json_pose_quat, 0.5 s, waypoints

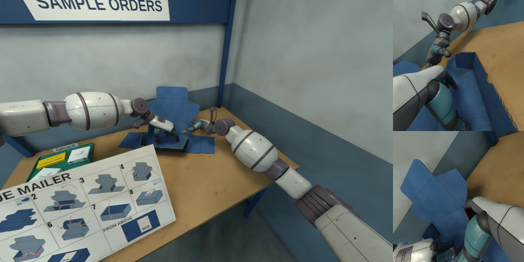R 827 107 76, -11 96 -27, 90 -3 -44, 119, tips 21 -30 142, 30 145 143, 5 147 144. L 777 203 22, 1 0 -100, -20 98 -1, 64, tips 21 0 153, 21 -115 155, 8 -54 93. Base. Head 3 40. Camera 223 4 567, 77 4 -64, 5 -100 0
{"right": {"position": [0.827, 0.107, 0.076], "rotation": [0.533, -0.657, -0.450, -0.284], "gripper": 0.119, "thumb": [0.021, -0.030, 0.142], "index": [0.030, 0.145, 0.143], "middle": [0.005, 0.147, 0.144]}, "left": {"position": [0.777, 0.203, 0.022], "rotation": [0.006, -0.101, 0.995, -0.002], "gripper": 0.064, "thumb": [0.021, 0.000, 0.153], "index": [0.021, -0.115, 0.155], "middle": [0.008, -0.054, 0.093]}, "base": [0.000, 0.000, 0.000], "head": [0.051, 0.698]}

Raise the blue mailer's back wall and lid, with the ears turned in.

{"right": {"position": [0.815, 0.109, 0.078], "rotation": [0.529, -0.657, -0.453, -0.288], "index": [0.030, 0.144, 0.144], "middle": [0.006, 0.147, 0.144]}, "left": {"position": [0.776, 0.204, 0.011], "rotation": [0.004, -0.102, 0.995, -0.012], "gripper": 0.044, "thumb": [0.022, -0.018, 0.154], "index": [0.022, -0.099, 0.156], "middle": [0.008, -0.054, 0.087]}}
